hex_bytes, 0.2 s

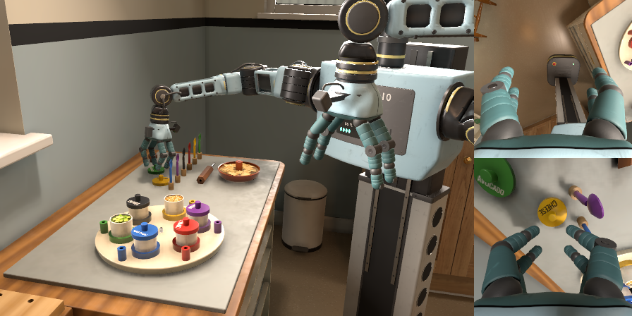R -252 475 1297, -9 99 -12, 81 0 -59, 38, tips 18 -27 131, 19 27 131, -19 27 131, -19 -27 131. L 176 226 626, 0 100 0, -68 0 74, 112, tips 19 66 131, 19 -66 131, -19 -66 131, -19 66 131. Base. Camera 561, 1 33 94, 100 -2 0

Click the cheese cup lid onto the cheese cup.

80E80083B807800825A88800800800800800800800800800800800800800800800800800800000800800800800800800800800800800800800800800800
